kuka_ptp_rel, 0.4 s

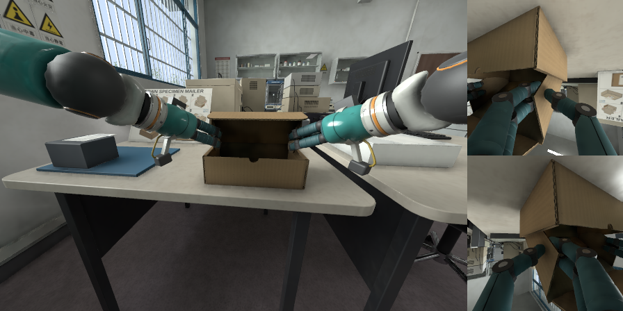R joints 121 72 -119 130 -11 -46 27, 561 -98 103, 77 47 -43, -52 85 0, 0, tips 0 -8 144, 12 12 148, -12 6 145. L joints 90 76 -80 133 4 -50 -1, 557 111 105, 80 -42 -43, 47 88 1, 0, tips 0 6 144, 12 -12 148, -12 -7 146. Torso joints 371. Base. Head 7 18. Camera 186 11 187, 94 11 -31, 12 -99 0

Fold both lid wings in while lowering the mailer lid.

R: PTP_REL {A1 -0.68, A2 -0.09, A3 0.35, A4 -0.13, A5 0.01, A6 -0.04, A7 -0.32}
R: SET_thumb({thumb_x 0.0, thumb_y -4.0, thumb_z 2.9})
R: SET_index({index_x 0.0, index_y 1.5, index_z 1.9})
R: SET_middle({middle_x 0.0, middle_y 2.2, middle_z 1.3})
L: PTP_REL {A1 -0.38, A2 -0.17, A3 -0.09, A4 -0.10, A5 -0.47, A6 0.00, A7 0.18}
L: SET_thumb({thumb_x 0.0, thumb_y 0.8, thumb_z 1.4})
L: SET_index({index_x 0.0, index_y 1.2, index_z -0.8})
SET_torso({t1 1.1})
